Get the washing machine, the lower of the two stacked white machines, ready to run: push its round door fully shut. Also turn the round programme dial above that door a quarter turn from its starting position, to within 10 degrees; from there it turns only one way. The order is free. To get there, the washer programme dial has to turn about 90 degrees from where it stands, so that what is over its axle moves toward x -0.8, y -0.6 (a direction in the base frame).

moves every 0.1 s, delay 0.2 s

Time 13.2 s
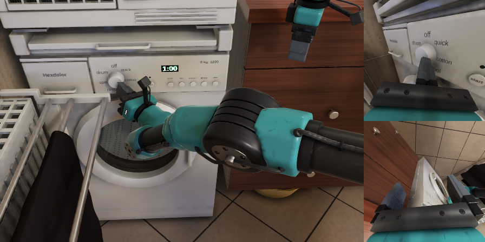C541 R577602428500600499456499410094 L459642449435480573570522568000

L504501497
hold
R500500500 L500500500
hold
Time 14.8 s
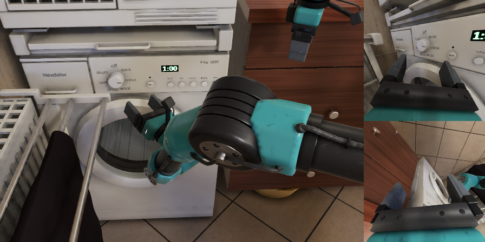C541 R577602428500600499456499410094 L475644433438475574571523567079

hold
hold
hold
hold
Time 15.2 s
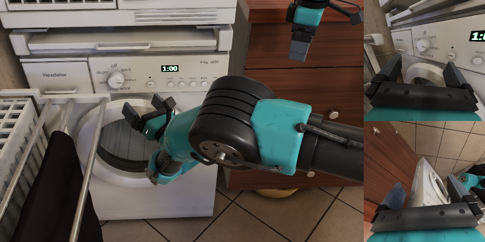C541 R577602428500600499456499410094 L475644433438475574571523567094

hold
hold
hold
hold
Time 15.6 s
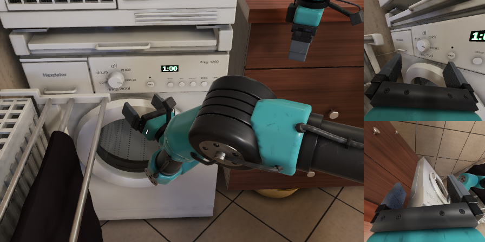C541 R577602428500600499456499410094 L475644433438475574571523567094

hold
hold
hold
hold
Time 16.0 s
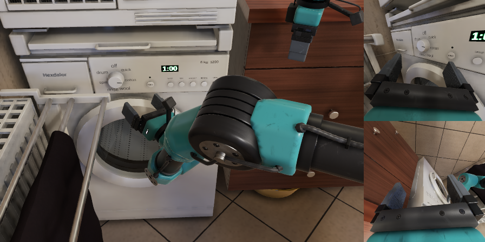C541 R577602428500600499456499410094 L475644433438475574571523567094

done
